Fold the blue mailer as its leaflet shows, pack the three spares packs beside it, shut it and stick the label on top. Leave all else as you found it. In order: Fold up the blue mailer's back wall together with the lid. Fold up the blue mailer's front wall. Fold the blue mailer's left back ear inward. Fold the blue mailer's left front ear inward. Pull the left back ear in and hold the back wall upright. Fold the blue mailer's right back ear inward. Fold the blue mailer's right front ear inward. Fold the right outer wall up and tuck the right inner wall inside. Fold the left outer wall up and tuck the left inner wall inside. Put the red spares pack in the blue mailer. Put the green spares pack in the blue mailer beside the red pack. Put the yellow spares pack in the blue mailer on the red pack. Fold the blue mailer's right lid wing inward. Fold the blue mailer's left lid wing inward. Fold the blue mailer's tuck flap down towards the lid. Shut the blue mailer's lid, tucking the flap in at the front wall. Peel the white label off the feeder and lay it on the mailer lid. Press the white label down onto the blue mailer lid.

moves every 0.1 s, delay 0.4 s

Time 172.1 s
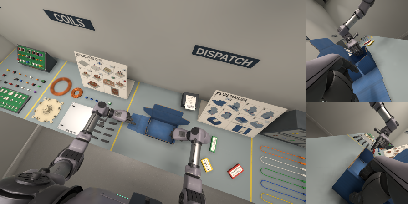C568 R539722268484599501403484518003t516535624i521554625m505552625r489551622l471552609e541653197 L456716296540591492410541517068t515509624i526397625m505455584r489460566l473462559e408646236

Rt502530486
L501501500t500493502i500502501
L501502501500501501500t500489502i500505501
R500501500 L501503503500501503500t500487501i499508501
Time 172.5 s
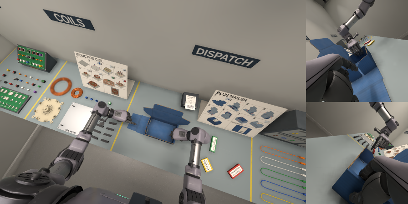C568 R539722268484599501403484518003t516535624i521554625m505552625r489551622l471552609e541653197 L456716296540591492410541517071t515512623i526395625m505456575r489460566l473462559e408646236

L502504504501501504500t500488497i499510500
R500501500 L502505503501502503500t500490494i499510500
L502504503501502503500t500490490i499510495
R500502500 L501504503501501504500t500491487i499510490
L501504503501501504500t500496493i500510486
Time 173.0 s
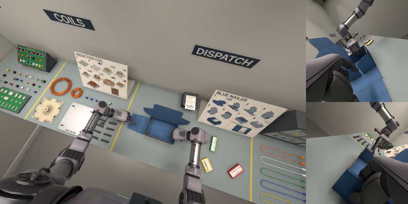C569 R538721267484599502403484519003t515535624i521554625m505552625r489551622l471552609e541652195 L456717296537593492409538519053t515498624i525404626m505456575r489460566l473462559e409646236

L502504503501501503500t500497493i500504493
L502504503501502503500t500498497i500504494
L501504503501502504500t500497499i500502500
L501504504501501504500t500492499i499509498m500500497r500500498l500500498
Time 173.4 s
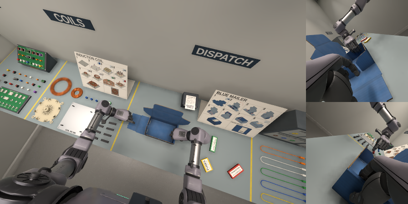C568 R539722268484599502403484518003t515535624i521554625m505552625r489551622l471552609e541653197 L456719298532594493408533521035t516487613i524417619m505456575r489460566l473462559e412648238

L502504503501501503500t500499500i500501498m500500499r500501500l500501500
L502504503501501503500t500496498i500504496m500500499r500500499
L501504503501501504500t500504500i501497499m500500502r500500501l500500501
L501504503501501504500t500503500
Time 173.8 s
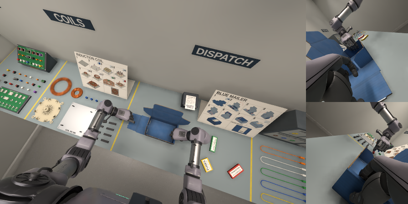C569 R538721267484599502403484519003t515535624i521554625m505552625r489551622l471552609e541652195 L457720298527596493407528524030t516484609i524422612m505456574r489460566l473462559e415648239

L502506503501502504500m500500501
L503511501501501505500i500499500
L503517500501500506500
L502519499501500504500
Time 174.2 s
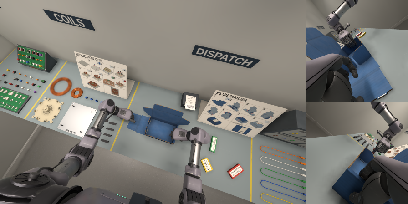C568 R539722268484599502403484518003t515535624i521554625m505552625r489551622l471552609e541653197 L457723300523597494406523525026t516482608i523425609m505456574r489460565l473463559e418649240

L502516500
Rt502529487i498481491m500491495r500494497 L505509498
L509504497
L511502496
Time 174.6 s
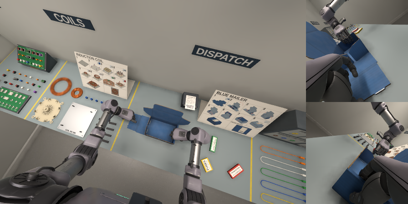C568 R539722268484599502403484518003t515535624i521554625m505552625r489551622l471552609e541653197 L458729301516599495405517526029t516484608i524424610m505456574r489460566l473462559e424650242

L511501496
L508501496
Lt499498500
hold
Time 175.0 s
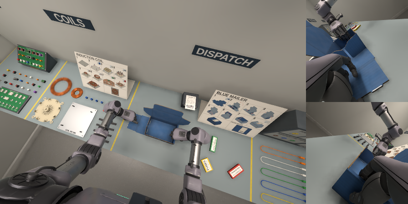C568 R539722268484599502403484518003t515535624i521554625m505552625r489551621l471552609e541653197 L460732301515599496405515527029t516484608i524424610m505456574r489460566l473462559e427650242

Lt499496499
L505501497
L505498497499500497500t499495499
L504495498498500494500
L502493499497500490500t500494498
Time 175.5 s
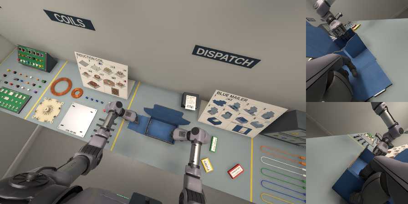C568 R539722268484599501403484518003t515534624i521553625m505552625r489551621l471552609e542653197 L462731300514599496405515527032t516487609i524424610m505456574r489460566l473462559e427651241

L501492500496500487500t501494498
L501490499496500485500t501494498
L501488499496500486500t502494498
L502484499497500488500t502494498
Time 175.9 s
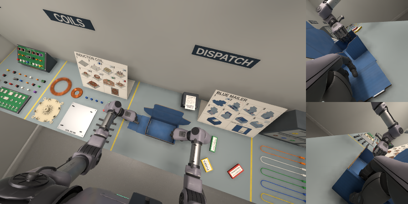C568 R539722268484599501403484518003t515534624i521553625m505552625r489550621l471552609e541653197 L462730300521598494406522526031t514486609i524424610m505456574r489460566l473462559e425650242

L505480498497500491500t502494498
L507477497498500495500
L509475496
L512475495499500498500t501498500
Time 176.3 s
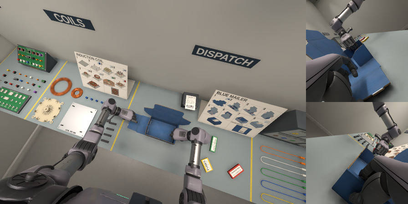C568 R539722268484599501403484519003t515534624i521553625m505552625r489550621l471552609e542653197 L462724300538592489412540525029t515484608i524424610m505456574r489460566l473462559e420648247

L512477495499500497500
L506485498t499503502
L501495499t499504502
L500499500t499504501
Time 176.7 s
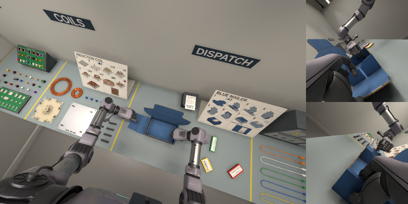C568 R539722268484599501403484519003t515534624i521553625m505552625r489550621l471552609e541653197 L466714299542590488414544524025t516480607i524424610m505456574r489460566l473462559e417648242

hold
hold
hold
L498500500
hold
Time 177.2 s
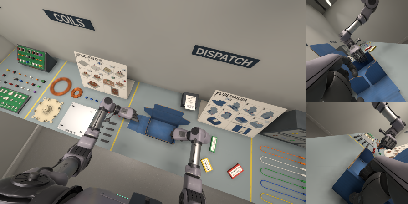C568 R539722268484599501403484518003t515534624i521553625m505552625r489550621l471552609e541653197 L467710298544589487414546524029t515484608i524424610m505456574r489460566l473462559e416648240

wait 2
R499502500501500501500 L487512504500500501500
R499502500501500502500 L475524508
R499502500 L476528509501500501500
R500502500500500502500 L486526506501500501500
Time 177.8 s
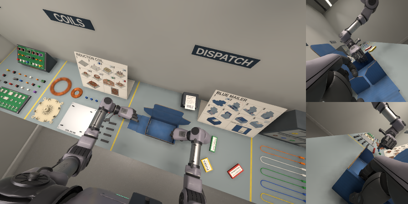C568 R539722268484599501403484519003t515534624i521553625m505552625r489550621l471552609e541653197 L467710298544589487414546524029t515484608i524424610m505456574r489460566l473462559e415648240

R500502500501500503500 L494526502
L498523501
L500515500
L500505500500500501500
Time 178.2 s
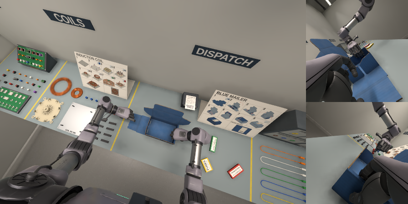C568 R539722268482598502403482518003t515534624i521553625m505552625r489550621l471552609e543653197 L459721301543589488414545524029t515484608i524424610m505456574r489460566l473462559e417646249

hold
L499500500
R500502500500500501500
R501503499501500504500m500493496r500495498 L500501500
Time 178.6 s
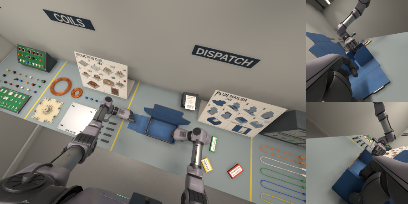C568 R539722268481598503404481518003t515534624i521553625m505552625r489550621l471552609e543653196 L458728301543590488414545524029t515484608i524424610m505456574r489460566l473462559e420646254

R503503499502501507500
R504503498503501509500 L501502499
R504504498503500509500 L501502499
L501501500
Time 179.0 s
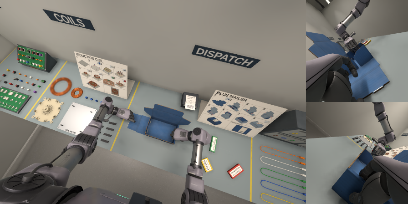C568 R539722268479598503404478518003t515534624i521553625m505552625r489551621l471552609e545653196 L458728301542590488414544524029t515484608i524424610m505456574r489460566l473462559e420646254

hold
Rt502529488i498480490m500491496
hold
L501501499
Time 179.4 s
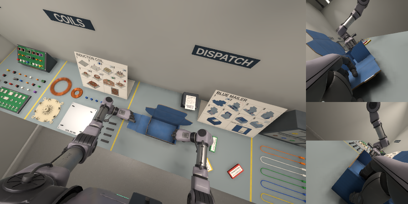C568 R540722268469595507407468517003t515535623i521554625m505553625r489551622l471552609e550653196 L459728301542590488413544524029t515484608i524424610m505456574r489460566l473462559e421646254

L506500498
L512500496
L516500494
L515500495t500499500
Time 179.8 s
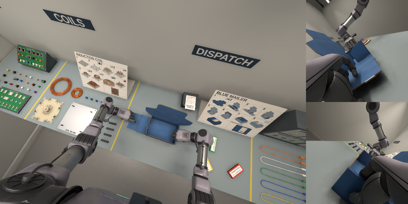C568 R540722268469595507407468517003t515535624i521554625m505553625r489551622l471553609e550653196 L459728301542590488413544524029t516484608i524424610m505456574r489460566l473462559e421646254

R498503500499501496500 L509500497
R496503501497501492500 L504498498
R494504501496500490500 L500495499
R495504501496500490500 L501492500
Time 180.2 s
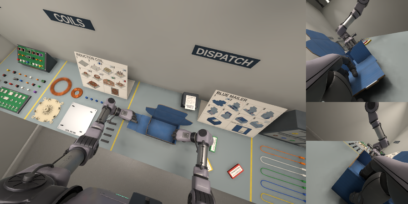C568 R540722268469595507407468517003t515535624i521554625m505553625r489551622l471553609e550653196 L464728299542590488413544524029t515484608i524424610m505456574r489460566l473462559e423647251

R494504501497500490500 L501489500
R494504501497500490500 L501487499
R495504501 L502482499500500499500
R496504501499500498500 L504479499499500498500
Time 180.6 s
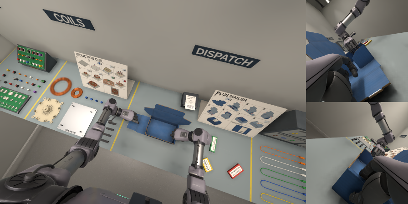C568 R539722268482598502403481519003t515535624i521553625m505552625r489551622l471552609e543653196 L465726299542590488414544524029t515484609i524424610m505456574r489460566l473462559e423648249

Rt502531487i499482491m500494497 L507475497499500497500
L508475497499500496500
R497504500 L506485498
L502495500
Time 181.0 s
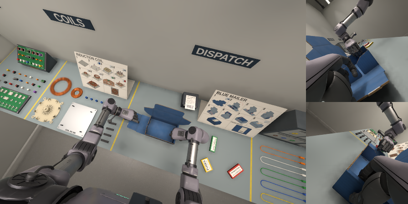C568 R539722268491600500402491519003t515533624i521552625m505551624r489549621l471552609e537652198 L467719298543589488414545524029t515484609i524424610m505456574r489460566l473462559e420649244

hold
hold
L504489499499500496500
L511478497498500492500
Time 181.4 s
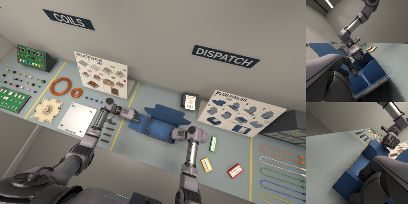C568 R539722268491600500402492519003t515533624i521552625m505551624r489549621l471552609e537652198 L470712297546588487416548524029t515484609i524424610m505456574r489460566l473462559e418649241

L516474495497500491500
L519475493497500491500t501500499
L522477492497500491500
L525480492497500491500
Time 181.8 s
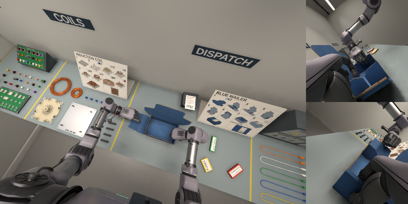C568 R539722268491600500402492519003t515533624i521552625m505551624r489549621l471552609e537652198 L472708297552584486419554523029t515484609i524424610m505456574r489460566l473462559e417649240

L527484492498500493500
L528487491499500494500
L528491491499500496500t499500500
L526495491499500497500
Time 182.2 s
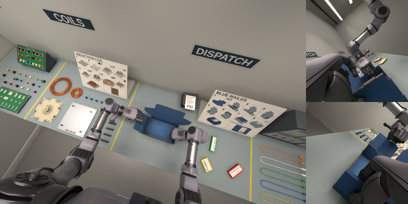C568 R539722268491600500402492519003t515533624i521552625m505551624r489549621l471552609e537652198 L483698293562576482426564520029t516484608i524424610m505456574r489460566l473462559e419650237

L523498492
L519500494
L514501495
L510501496
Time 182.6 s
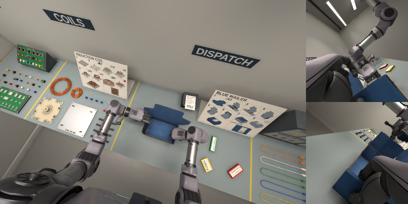C568 R538722268491600500402492519003t515533624i521552625m505551624r489549621l471552609e537652198 L495693290567572481431569519029t516484608i524424610m505456574r489460566l473462559e427652233

L505501498t500499500
hold
L500500500
L500500500
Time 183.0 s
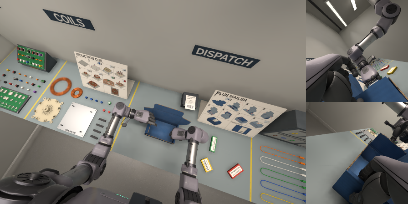C568 R538722268491600500402492519003t515533624i521552625m505551624r489549621l471552609e537652198 L502694287567572481431570519029t515484608i524424610m505456574r489460566l473462559e433653231

Lt500502502i500498501
L498502501t500506507i500494506
L496503503500500499500t500512513i501491511
L495504504t500516515i501490513
L496504504499500498500t501512511i500496509
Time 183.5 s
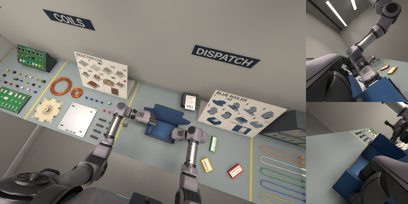C568 R538722268491600500402491519003t515533624i521552625m505551624r489549621l471552609e537652198 L502694287567572481431570519029t515484608i524424610m505456574r489460566l473462559e434653230

L496504503t501506505i500497505
L496504503t501500501
L496504503500500498500t500497500
Rt503532486i499483492m500495498r500497498 L496505504t500496499
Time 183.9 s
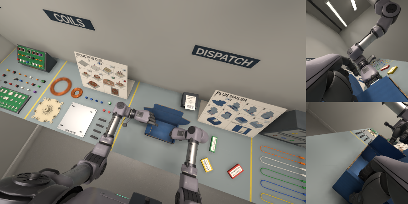C568 R538722268491600500402491519003t515533624i521552625m505551624r489549621l471552609e537652198 L501695288568571481432570519049t515498623i524412623m505456574r489460566l473462559e432652233

L496505504499500498500
L497504503t499498499
L500503501t499499499
L504503499t498499499
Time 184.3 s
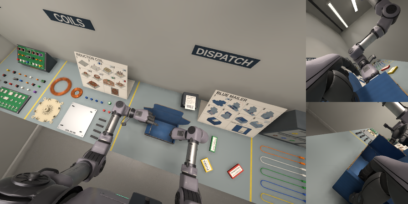C568 R538722269491600500402491519003t515533624i521552625m505551624r489549621l471552609e537652198 L499696290569569480433572519050t516499626i524410626m505456574r489460566l473462559e431652235

L506502498t498500499
L507502498
L507503497
L507504497t498499500
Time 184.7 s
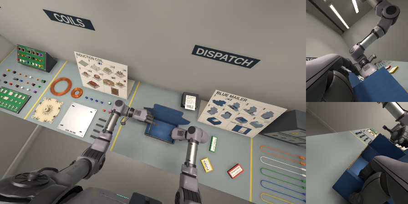C568 R538722269491600500402491519004t515533624i521553625m505551625r489550621l471552609e537652198 L498697291570568480434573518048t516496624i524410626m505456574r489460566l473462559e431652237

L507504497
L507505498
L507505498t499498501
L506506497
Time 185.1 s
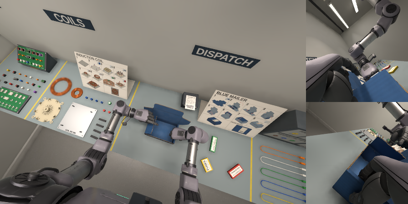C568 R538722269491600500402491519004t515534624i521553625m505551625r489550621l471552609e537652198 L500698290570569480434572518049t515498624i524410626m505456574r489460566l473462559e433652236

L505506497t500497501
Rm500494497r500498499 L504506498
L503506498
L502507498t501501500
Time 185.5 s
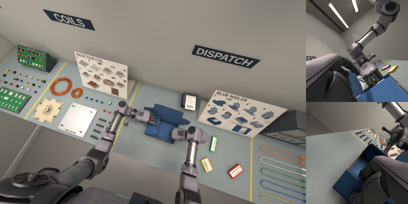C568 R538722269491600500402491519003t515534624i521553625m505551625r489550621l471552609e537652198 L503700290570569480434573519048t514497624i524410626m505456574r489460566l473462559e435652236

L502507498
L501507499t501503500
hold
L500502499t501504499
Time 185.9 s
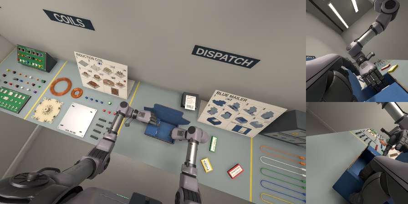C568 R538722269491600500402491519003t515534624i521553625m505551625r489550621l471552609e537652198 L504702289570568480434573518045t514493625i524410626m505456574r489460566l473462559e436652237

Lt500505499
hold
hold
Lt500505500
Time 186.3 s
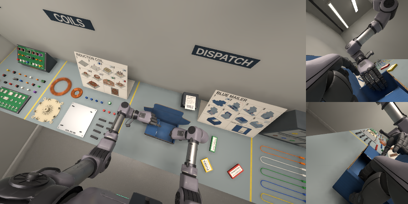C568 R538722269491600500402491519003t515534624i521553625m505551625r489550621l471552609e537652198 L505704289570568480434573518045t515494625i524410626m505456574r489460566l473462559e437652238

hold
L497499500
L491489502t501504500
L482480505
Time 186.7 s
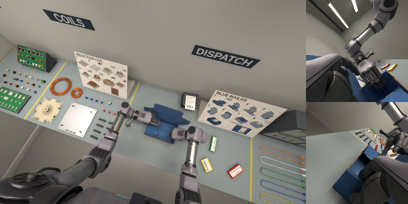C568 R538722269491600500402491519003t515534624i521553625m505551625r489550621l471552609e537652198 L505704289570568480434573518046t515495624i524410626m505456574r489460566l473462559e437652238

L469482510
L458490513
L451495514500499499500t500501500
L448498512500498499500
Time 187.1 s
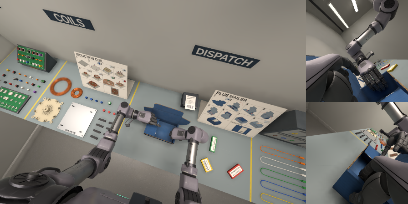C568 R538722269491600500402491519003t515534624i521553625m505552625r489550621l471552609e537652198 L501700290570568480434573518049t515498624i524410626m505456574r489460566l473462559e434652237

L447501507500494500500t500498500
L445503504500491501500
L444505502500490501500
L448504503500491501500t499499500
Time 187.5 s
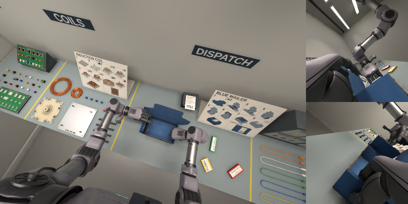C568 R538722269491600500402491519003t515534624i521553625m505551625r489550621l471552609e537652198 L485697295571568481434573518051t516499624i524410626m505456574r489460566l473462559e418649241

L468502501500494501500
L489501500
L500501500
hold
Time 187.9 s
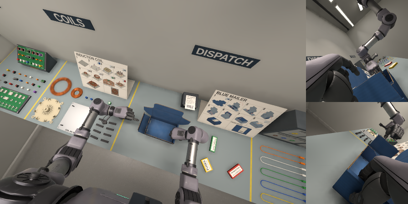C568 R538722269491600500402491519003t515534624i521553625m505551625r489550621l471552609e537652198 L462698297572569490432572510049t516498624i524410626m505456574r489460566l473462559e400642239

hold
Lt500501500i500497500m500500504r500501501
Lt500506500i501492500m500497520r500502513l501502506
Lt500511500i501490500m500475542r500493537l500499527
